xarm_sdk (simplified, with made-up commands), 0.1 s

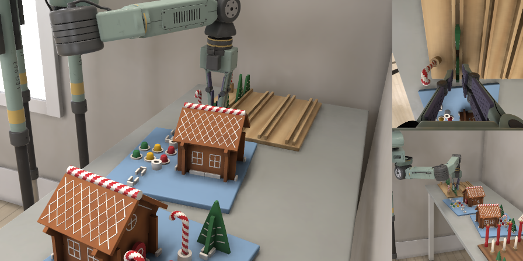R 644 17 75, 0 0 -100, 100 -1 0, 19. Base. Camera 1005 -1017 474, -34 85 -40, 92 39 3
arm.set_servo_cartesian([643.9, 17.4, 74.8, 180.0, -0.2, 89.2])
arm.set_gripper_position(132)
base.move(0.0, 0.0, 0.0)

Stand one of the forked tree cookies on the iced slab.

arm.set_servo_cartesian([643.9, 17.4, 63.8, 179.9, -0.2, 89.2])
base.move(0.0, -0.1, 0.0)
